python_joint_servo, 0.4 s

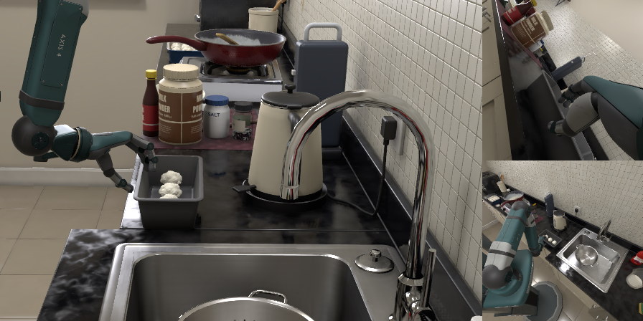R joints -75 66 130 -85 -16, 174 457 948, 30 49 -82, -1 86 51, 44, tips 15 17 124, 21 76 125, 4 76 125. Torso joints 829. Camera 1223 -440 1475, -62 71 -34, 75 67 4
arm.servo_j([-1.316, 1.146, 2.269, -1.486, -0.285])
arm.gripper.move(0.044)
arm.move_thumb(0.015, 0.017, 0.124)
arm.move_index(0.021, 0.076, 0.125)
arm.move_middle(0.004, 0.076, 0.125)
torso.move(0.829)

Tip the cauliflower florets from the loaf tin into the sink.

arm.servo_j([-1.323, 1.243, 2.205, -1.525, -0.291])
arm.move_thumb(0.015, 0.017, 0.125)
